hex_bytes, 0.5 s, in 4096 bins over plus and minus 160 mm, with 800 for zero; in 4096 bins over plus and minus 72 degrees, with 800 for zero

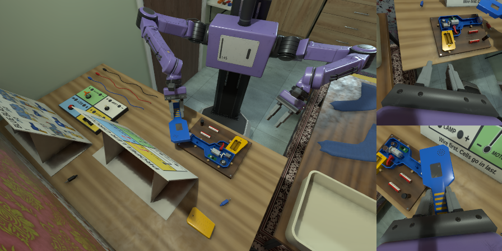R -44 622 567, 9 83 -56, -99 0 -17, 33. L 354 584 501, -54 77 -34, -54 0 84, 36. Base. Camera 707, 1 78 63, 100 -1 0

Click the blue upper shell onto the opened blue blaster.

C14591B49A04800537C3A8008008008008008009E8800800800
